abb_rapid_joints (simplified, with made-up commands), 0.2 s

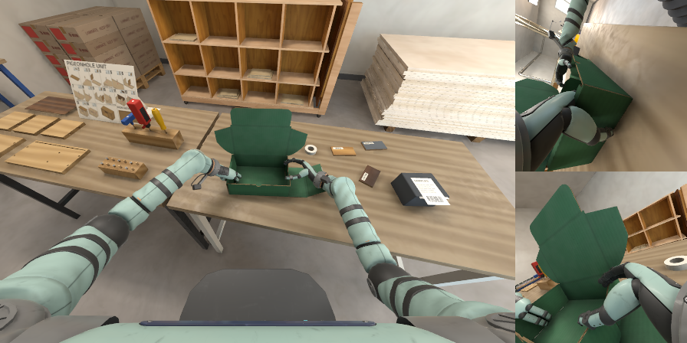R joints 17 16 -5 77 107 -52 9, 522 -118 76, 4 96 -27, 100 -2 10, 59, tips 15 4 105, 18 75 105, 7 76 105. L joints 37 31 -37 79 90 -67 -54, 514 110 17, 33 -3 -94, 3 100 -2, 12, tips 12 -29 104, 17 -53 104, 3 -54 104. Torso joints 334. Base. Head 0 49. Camera 89 0 609, 62 0 -78, 0 -100 0
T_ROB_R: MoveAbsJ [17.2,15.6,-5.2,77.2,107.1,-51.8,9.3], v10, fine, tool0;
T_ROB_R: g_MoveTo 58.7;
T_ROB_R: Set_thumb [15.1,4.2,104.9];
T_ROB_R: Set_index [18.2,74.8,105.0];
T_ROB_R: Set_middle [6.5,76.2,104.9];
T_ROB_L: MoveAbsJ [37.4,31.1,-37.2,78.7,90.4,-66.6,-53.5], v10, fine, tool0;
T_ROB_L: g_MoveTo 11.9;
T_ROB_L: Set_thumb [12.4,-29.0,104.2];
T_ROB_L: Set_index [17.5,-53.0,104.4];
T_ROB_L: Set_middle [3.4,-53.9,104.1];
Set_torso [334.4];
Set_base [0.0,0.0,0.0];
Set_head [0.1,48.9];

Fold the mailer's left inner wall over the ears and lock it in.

T_ROB_R: MoveAbsJ [17.7,15.7,-5.5,75.9,107.0,-51.9,9.8], v30, fine, tool0;
T_ROB_R: g_MoveTo 58.5;
T_ROB_R: Set_thumb [12.7,4.3,104.4];
T_ROB_R: Set_index [18.1,74.9,105.0];
T_ROB_R: Set_middle [3.7,75.5,105.0];
T_ROB_L: MoveAbsJ [36.5,30.1,-36.8,76.7,90.4,-65.0,-57.4], v40, fine, tool0;
T_ROB_L: g_MoveTo 0.0;
T_ROB_L: Set_thumb [13.4,-37.0,102.2];
T_ROB_L: Set_index [17.4,-52.8,104.2];
T_ROB_L: Set_middle [3.3,-53.2,104.4];
Set_base [0.0,0.1,0.0];
